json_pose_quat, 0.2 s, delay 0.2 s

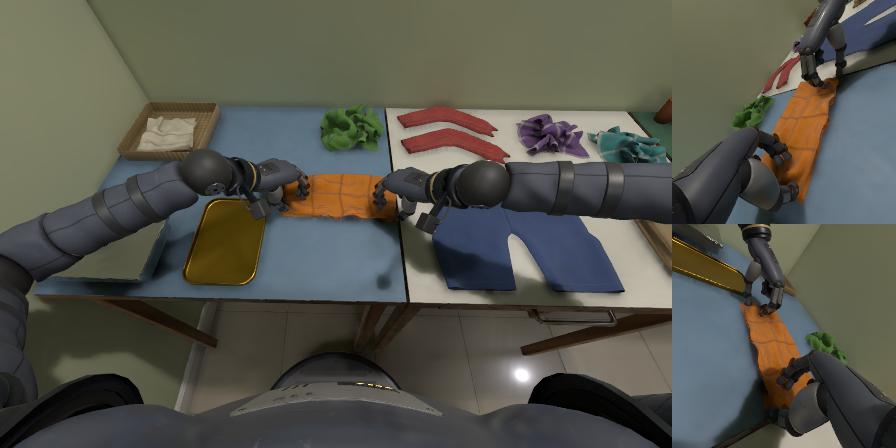R 477 -120 19, 10 10 -99, 70 70 14, 30, tips 15 24 124, 24 69 125, 7 70 126, -10 40 66, -21 39 59. L 502 98 20, 10 -11 -99, -70 70 -15, 30, tips 15 -24 124, 24 -70 125, 7 -69 125, -10 -40 66, -21 -39 59. Base. Head 0 57. Camera 120 0 515, 54 0 -84, 0 -100 0
{"right": {"position": [0.477, -0.120, 0.019], "rotation": [0.028, 0.385, 0.920, 0.065], "gripper": 0.030, "thumb": [0.015, 0.024, 0.124], "index": [0.024, 0.069, 0.125], "middle": [0.007, 0.070, 0.126], "ring": [-0.010, 0.040, 0.066], "little": [-0.021, 0.039, 0.059]}, "left": {"position": [0.502, 0.098, 0.020], "rotation": [0.027, -0.379, 0.922, -0.068], "gripper": 0.030, "thumb": [0.015, -0.024, 0.124], "index": [0.024, -0.070, 0.125], "middle": [0.007, -0.069, 0.125], "ring": [-0.010, -0.040, 0.066], "little": [-0.021, -0.039, 0.059]}, "base": [0.000, 0.000, 0.000], "head": [-0.001, 1.000]}

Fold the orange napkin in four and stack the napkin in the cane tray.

{"right": {"position": [0.472, -0.128, 0.019], "index": [0.023, 0.070, 0.125], "middle": [0.006, 0.070, 0.125], "ring": [-0.010, 0.041, 0.066], "little": [-0.021, 0.040, 0.058]}, "left": {"middle": [0.007, -0.070, 0.125]}}
